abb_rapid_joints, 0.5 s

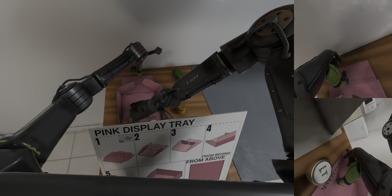R joints 102 9 -141 109 -17 -8 76, 366 52 14, 36 15 -92, -39 92 0, 50, tips 10 3 124, 12 94 125, 6 43 70, -10 41 62, -21 39 56. L joints 60 8 -59 62 23 -83 67, 623 72 36, -10 -4 -99, -92 -39 11, 14, tips 17 -26 107, 17 -67 107, 6 -43 74, -10 -40 66, -21 -39 60. Torso joints 458. Base. Head 2 56. Camera 92 2 575, 56 2 -83, 3 -100 0
T_ROB_R: MoveAbsJ [101.7,9.0,-140.8,109.4,-17.1,-8.2,75.6], vmax, fine, tool0;
T_ROB_R: g_MoveTo 50.2;
T_ROB_R: Set_thumb [10.0,3.4,124.0];
T_ROB_R: Set_index [11.6,93.8,124.6];
T_ROB_R: Set_middle [6.2,43.4,70.0];
T_ROB_R: Set_ring [-9.6,40.7,62.4];
T_ROB_R: Set_little [-21.3,39.5,56.2];
T_ROB_L: MoveAbsJ [59.7,8.0,-59.5,62.1,23.3,-83.2,67.1], vmax, fine, tool0;
T_ROB_L: g_MoveTo 14.1;
T_ROB_L: Set_thumb [16.9,-26.2,106.8];
T_ROB_L: Set_index [17.5,-67.3,107.4];
T_ROB_L: Set_middle [6.2,-43.4,73.9];
T_ROB_L: Set_ring [-9.7,-40.1,66.5];
T_ROB_L: Set_little [-21.2,-39.3,60.0];
Set_torso [457.8];
Set_base [0.0,0.0,0.0];
Set_head [2.0,55.7];

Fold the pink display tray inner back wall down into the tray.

T_ROB_R: MoveAbsJ [100.0,8.9,-141.1,107.5,-17.6,-7.1,75.4], vmax, fine, tool0;
T_ROB_R: g_MoveTo 51.0;
T_ROB_R: Set_thumb [15.0,1.9,124.8];
T_ROB_R: Set_index [15.0,92.1,125.7];
T_ROB_R: Set_middle [6.2,43.5,72.2];
T_ROB_R: Set_ring [-9.6,40.1,64.6];
T_ROB_R: Set_little [-21.2,39.5,57.9];
T_ROB_L: MoveAbsJ [56.3,7.0,-60.4,58.7,21.0,-78.3,68.1], vmax, fine, tool0;
T_ROB_L: g_MoveTo 14.2;
T_ROB_L: Set_thumb [16.9,-26.8,106.1];
T_ROB_L: Set_index [16.6,-67.8,108.2];
T_ROB_L: Set_middle [6.4,-43.5,74.6];
T_ROB_L: Set_ring [-9.8,-40.1,66.6];
T_ROB_L: Set_little [-21.4,-39.6,59.5];
Set_base [0.0,-0.1,0.0];
